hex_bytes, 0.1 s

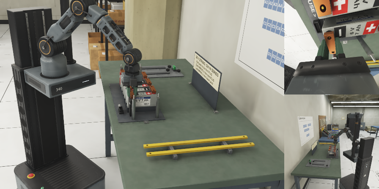R -28 621 1338, 0 100 -1, 98 0 21, 21. Base. Camera 739, 2 42 91, 100 -4 0

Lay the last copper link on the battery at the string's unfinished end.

8008008008008008009D6800800800
